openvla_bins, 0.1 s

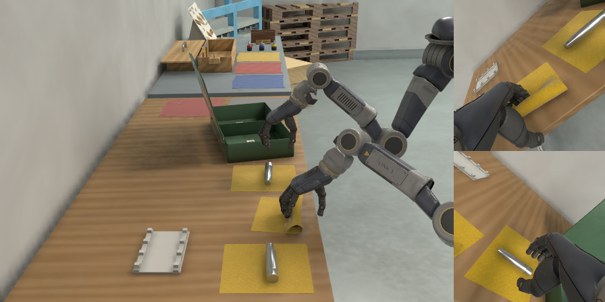R 159 -19 1573, 4 92 38, -100 1 8, 50, tips 15 14 124, 21 79 126, 4 79 125, -12 80 122, -28 81 109. L 206 159 1388, 2 92 39, 99 4 -14, 71, tips 15 -4 124, 21 -90 125, 4 -90 125, -13 -90 122, -28 -91 109. Base. Camera 1542, -4 -92 -38

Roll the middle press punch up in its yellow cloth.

128 128 128 128 128 128 133 128 128 128 128 128 128 128 128 128 128 128 128 128 128 128 128 128 128 128 128 128 184 128 128 128 128 128 128 128 128 128 128 128 128 128 128 128 128 128 128
